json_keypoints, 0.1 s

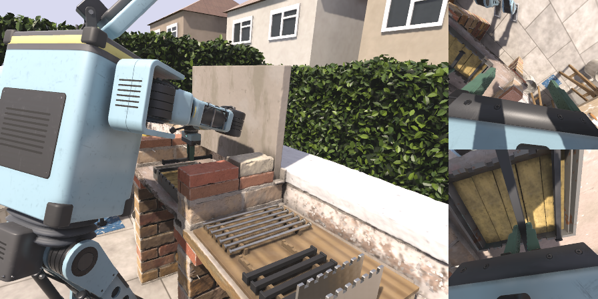R 519 -76 128, -1 0 -100, 56 83 -1, 14. L 342 308 401, 0 0 -100, 0 100 0, 110. Base. Camera -538 -707 506, 89 39 -26, 41 -91 5
{"right": {"points": [519.7, -75.2, 248.4, 509.6, -89.3, 128.5, 528.5, -61.7, 128.3]}, "left": {"points": [342.3, 308.0, 520.8, 342.1, 373.0, 400.8, 342.4, 243.0, 400.8]}, "base": [0.0, 0.0, 0.000]}

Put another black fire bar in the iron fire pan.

{"right": {"points": [535.2, -39.4, 223.4, 529.3, -47.3, 103.4, 540.5, -30.8, 103.4]}, "left": {"points": [342.1, 308.2, 520.1, 341.7, 373.1, 400.0, 342.0, 243.1, 400.1]}}
